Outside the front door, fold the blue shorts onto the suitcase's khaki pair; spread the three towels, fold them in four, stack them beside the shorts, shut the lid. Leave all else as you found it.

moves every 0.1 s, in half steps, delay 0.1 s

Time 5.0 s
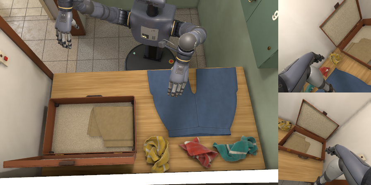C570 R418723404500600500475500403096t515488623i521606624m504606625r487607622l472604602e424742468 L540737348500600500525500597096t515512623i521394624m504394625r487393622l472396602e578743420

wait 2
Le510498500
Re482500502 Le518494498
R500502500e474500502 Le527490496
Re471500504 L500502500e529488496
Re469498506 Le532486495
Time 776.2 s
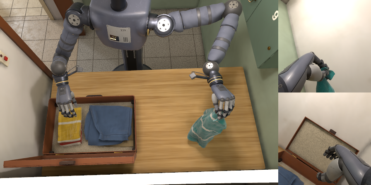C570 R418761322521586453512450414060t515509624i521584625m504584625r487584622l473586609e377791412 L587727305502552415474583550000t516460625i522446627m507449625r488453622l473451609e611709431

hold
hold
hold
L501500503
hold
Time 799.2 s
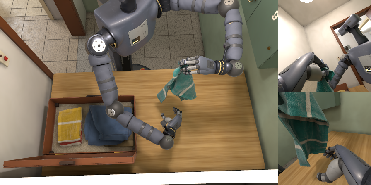C570 R542802329470564570592500540060t515509624i521584625m504584625r487584622l473586609e468768323 L549713361416552516554583515000t516459625i522446627m507448626r488453622l473451609e606704430

hold
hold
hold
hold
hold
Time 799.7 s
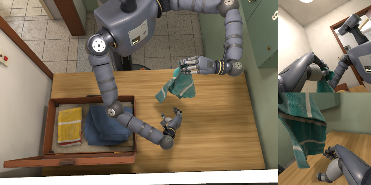C570 R542802329470564570592500540060t515509624i521584625m504584625r487584622l473586609e468768323 L549713361416552516554583515000t516459625i522446627m507448626r488453622l473451609e606704430

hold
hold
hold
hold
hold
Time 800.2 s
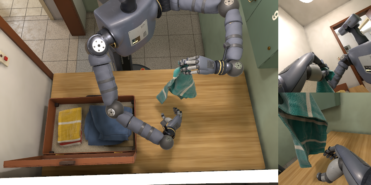C570 R542802329470564570592500540060t515509624i521584625m504584625r487584622l473586609e468768323 L549713361416552516554583515000t516459625i522446627m507448626r488453622l473451609e606704430

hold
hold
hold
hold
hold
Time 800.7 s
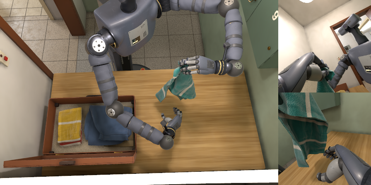C570 R542802329470564570592500540060t515509624i521584625m504584625r487584622l473586609e468768323 L549713361416552516554583515000t516459625i522446627m507448626r488453622l473451609e606704430

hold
R496500507500498500500
R493502514
R485504522500496500500
R481506528500496500500
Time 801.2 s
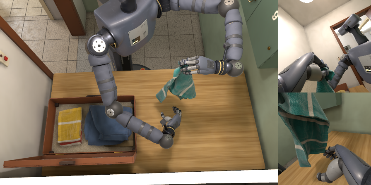C570 R541803331469564570591500541060t515509624i521584625m504584625r487584622l473586609e467768324 L549713361416552516554583515000t516459625i522446627m507448626r488453622l473451609e606704430

R480506530500496500500
R482506531500496500500
R482504531500494500500
R482504531
R480504530500496500500e473506501
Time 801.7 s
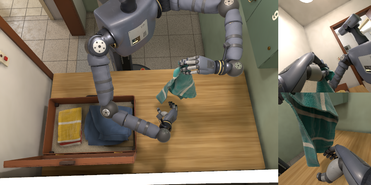C570 R536804340466565568589500545060t515509624i521584625m504584625r487584622l473586609e460772325 L549713361416552516554583515000t516459625i522446627m507448626r488453622l473451609e606704430

R480504530e473506501
R482504531e473508504
R482504531
R482502531
R483502529
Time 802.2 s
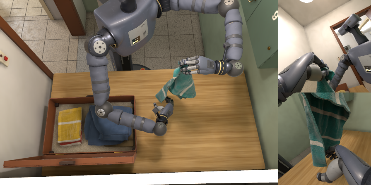C570 R531805348465565568589500546060t515509624i521584625m504584625r487584622l473586609e453774326 L549713361416552516554583515000t516459625i522446627m507448626r488453622l473451609e606704430

R486502524
R489502519
hold
hold
hold
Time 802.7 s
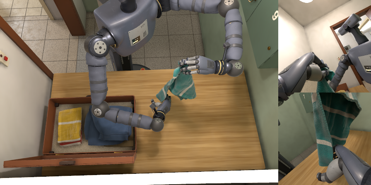C570 R528806353465565568589500546060t515509624i521584625m504584625r487584622l473586609e448776327 L549713361416552516554583515000t516459625i522446627m507448626r488453622l473451609e606704430

hold
hold
hold
hold
hold
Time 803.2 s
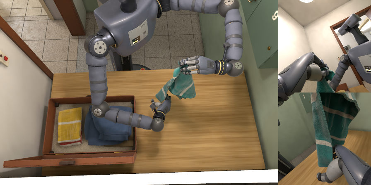C570 R528806353465565568589500546060t515509624i521584625m504584625r487584622l473586609e448776327 L549713361416552516554583515000t516459625i522446627m507448626r488453622l473451609e606704430

hold
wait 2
Rt500506500i500495500m500495500r500495500l500496500
hold
Ri500495500m500495500r500495500l500496500
Rt500504500i500495500m500495500r500495500l500497500
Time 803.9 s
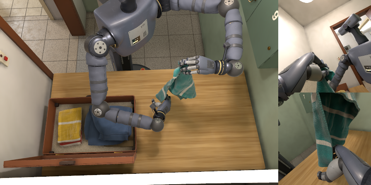C570 R528806353465565568589500546051t515514624i521580625m504580625r487580622l473582610e448776327 L549713361416552516554583515000t516459625i522446627m507448626r488453622l473451609e606704430

Rt500504500i500495500m500495500r500495500l500496500
Rt500504500i500495500m500495500r500495500
Rt500504500i500496500m500495500r500495500l500497500
Rt500504500i500496500m500495500r500495500l500496500
Rt500504500i501496500m500495500r500495500
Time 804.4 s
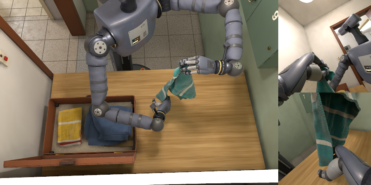C570 R528806353465565568589500546039t515519624i520573625m504573625r487573622l473578610e448776327 L549713361416552516554583515000t516459625i522446627m507448626r488453622l473451609e606704430

Rt500504500i501496500m500495500r500495500l500496500
Rt500504500i500496500m500495500r500495500l500496500
Rt500505500i500496500m500495500r500495500l500496500
Rt500505500i500496500m500495500r500495500l500496500
Rt500505500i500496500m500495500r500495500l500495500
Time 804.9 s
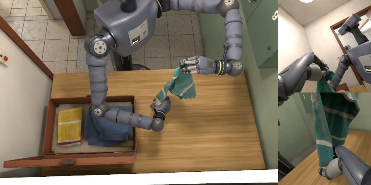C570 R528806353465565568589500546026t515525625i521567625m504565625r487565622l472571610e448776327 L549713361416552516554583515000t516459625i522446627m507448626r488453622l473451609e606704430

Rt500505500i500496500m500495500r500495500l500495500
Rt500505500i500496500m500495500r500495500l500495500
Rt500505500i500496500m500495500r500495500l500494500
Rt500505500i500496500m500494500r500495500l500494500
Rt500505500i500496500m500494500r500495500l500494500
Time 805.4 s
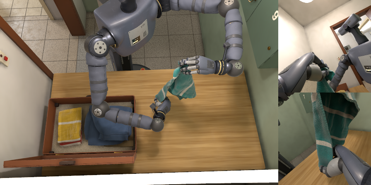C570 R528806353465565568589500546011t515533625i521561625m504557626r487557622l472563610e448776327 L549713361416552516554583515000t516459625i522446627m507448626r488453622l473451609e606704430

Rt500505500i500496500m500494500r500495500l500494500
Rt499505500i500495500m500494500r500495500l500494500
Rt499505500i500495500m500494500r500495500l500494500
Rt500506499i500495500r500495500l501494500
Rt500508499i500494500l501494499
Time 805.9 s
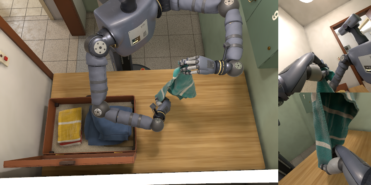C570 R528806353465565568589500546000t515537625i521555626m504550627r487550622l472554610e448776327 L549713361416552516554583515000t516459625i522446627m507448626r488453622l473451609e606704430

Rt500505499i500494499
Rt500504499i500492498
Rt501519493i499490496m501493496
Rt503535484i497482492m501489494
Rt506548471i496474486m502485491
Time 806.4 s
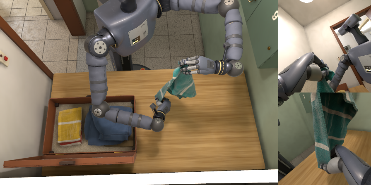C570 R528806353465565568589500546000t516538626i522553626m504548626r487547622l473549609e448776327 L549713361416552516554583515000t516459625i522446627m507448626r488453622l473451609e606704430

Rt506547470
Rt506545471i492476487m503487492
Ri495474487
Ri496474486
Ri496473486
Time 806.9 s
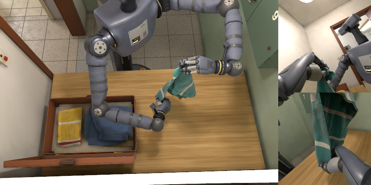C570 R528806353465565568589500546000t516541625i522553626m504548626r487547622l473549609e448776327 L549713361416552516554583515000t516459625i522446627m507448626r488453622l473451609e606704430

Rt506544472
hold
hold
hold
hold
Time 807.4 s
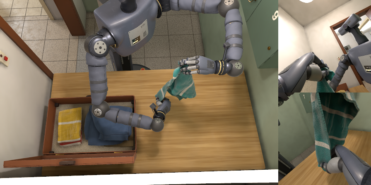C570 R528806353465565568589500546000t516541624i522553626m504549626r487547622l473549609e448776327 L549713361416552516554583515000t516459625i522446627m507448626r488453622l473451609e606704430

hold
hold
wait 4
R501496496498502499500 L506500502500494500500
R502492487497506498500 L516502501500488500500
R505490479496510495500 L528504502501480498500e513492535
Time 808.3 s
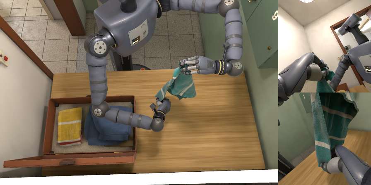C570 R528806352465565568589500546000t516541624i522553626m504549626r487547622l473549609e448776327 L549713360416552515554583516000t516459625i522446627m507448626r488453622l473451609e606704431

R505488475494512494500 L535506502501476498500
R505486472493514496500 L537504503501474498500
R506486470493514496500 L535504502501472498500
R506486470494514494500 L535504502499472497500
R506486470493514493500 L536506500499474497500
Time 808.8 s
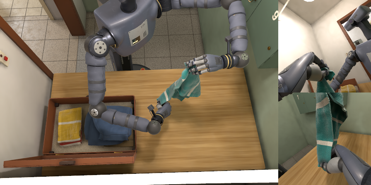C570 R530802345476570568593498535000t516542624i522553626m504549626r487547622l473549609e444774325 L558715360415553496550582528000t516459625i522446627m507448626r488453622l473451609e610703443

R506486470492514494500 L536506500501474498500
R506486470493514496500 L535506502502472497500
R506486470493514496500 L535506502502472497500
R506486473492514494500 L533506501501472498500
R507486476492512494500 L533508501501472498500
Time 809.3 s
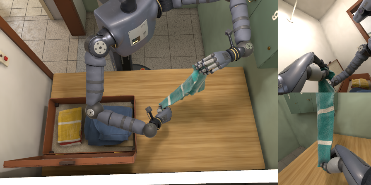C570 R532799337489575565597495523000t516542624i522553626m504549626r487547622l473549609e441772324 L568716359420555476543580541000t516459625i522446627m507449626r488453622l473451609e613704456

R507486476493512496500m501485491 L531510501501474498500e501496542
R508486477493514496500 L531510501501474498500e500498539
R508486477493514496500 L531510501503472499500
R507486476492514497500 L531510501503472499500
R508484477492514497500 L529512500501472498500
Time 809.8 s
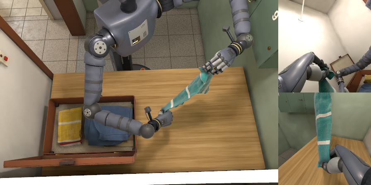C570 R535795330500579561599492511000t515542624i521553626m504549626r487547622l473549609e438770323 L577719359429556457532579552000t516459625i522446627m507449625r488453622l473451609e614704467

R508484477492514497500e490486493 L529512500501474498500
R508486477492512497500e490486493 L529512500501474498500
R508486477492514494500 L529512500501472498500
R508486477492514494500 L529512500503472499500
R507484478492514497500 L529512500503472499500
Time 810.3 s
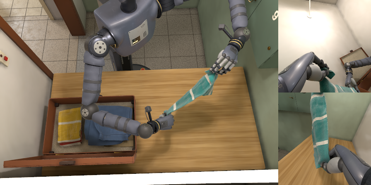C570 R537792323510584554599489500000t515542624i521553626m504549626r487547622l473549609e435767322 L585723358443558441518578560000t516459625i522446627m507449625r488453622l473451609e614707477

R510484478492514497500 L529514500501472498500
R512486479492514497500 L531516501500472500500
R511486481491514499500 L528518502500476500500
R506490487 L516512501500484500500
R502496497498504499500
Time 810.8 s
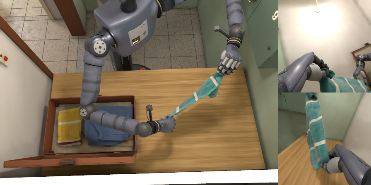C570 R540788317518587546598486488000t515542624i521553626m504549626r487547622l473549609e434765321 L594727358459558430503578563000t515459624i522446627m507449625r488453622l473451609e613711484

R500502500 L498500499
hold
hold
hold
R506492492496506499500 L512508501500490500500
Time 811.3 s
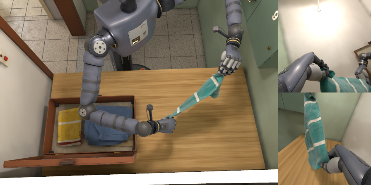C570 R541788316519587545598485486000t515542624i521553626m504549626r487547622l473549609e434765321 L595727357461558429501578563000t515459624i522446627m507449625r488453622l473451609e613712485

R511486483493512500500 L524516500500478500500
R511484481491516499500 L531520501500472500500
R512486482491516499500 L529520500500472500500
R512484482491514499500 L529522500500472500500
R513484480489514498500 L527522499500474500500
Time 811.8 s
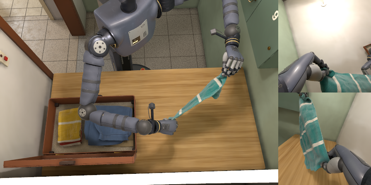C570 R543785312524590537596484477000t515542624i521553626m504549626r487547622l473549609e434764320 L601731357475558423489578562000t515459624i522446627m507449625r488453622l473451609e613721488

R513486480489516498500 L529522500503474499500
R514486483491516499500 L532522500506476502500
R516484484491516499500 L530522499512476503500
R517484485490518500500 L528524497515478503500
R517486485490518500500 L528526497515478503500
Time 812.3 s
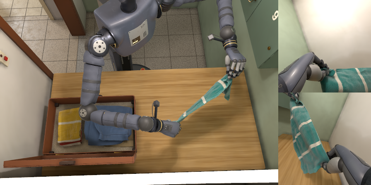C570 R548781307530592526592480465000t515542624i521553626m504549626r487547622l473549609e436762319 L610738357493563422474574562000t515459624i522446627m507449625r488453622l473451609e613734489

R518486483490518500500 L530528499516478506500
R518484483490518500500 L530528499517478504500
R517484485490518500500 L531528497517478504500
R517486485490518500500 L531528497517478504500
R520486485489518502500 L531530497518480505500
